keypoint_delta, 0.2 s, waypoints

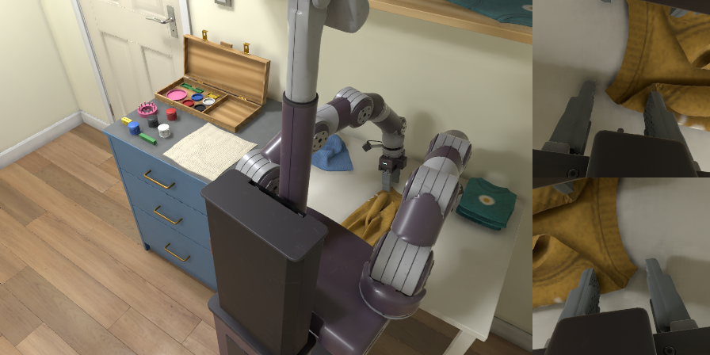R 508 964 942, -18 98 10, 66 5 75, 46. L 437 963 1008, 13 98 -16, -66 -3 -75, 49. Base. Camera 1751, 0 68 73, 100 0 0

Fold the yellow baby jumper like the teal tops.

R498510498501500502501499502 L498511498501500501502499501 B500500500
